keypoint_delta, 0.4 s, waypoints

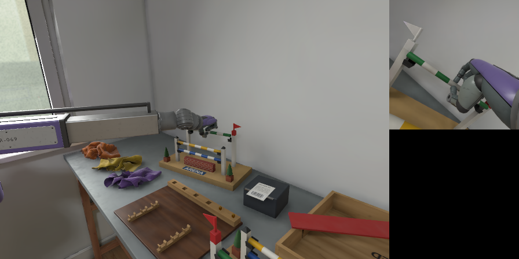R 53 345 1018, 29 87 41, 54 -50 68, 0, tips 17 36 104, 19 58 104, 7 33 73, -8 29 66, -17 31 58. Base. Camera 512, -1 30 95, 100 4 0

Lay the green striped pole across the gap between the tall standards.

R507518508497501498502497503t500502498i501497498m500500501r500500498l501500502 B500500500
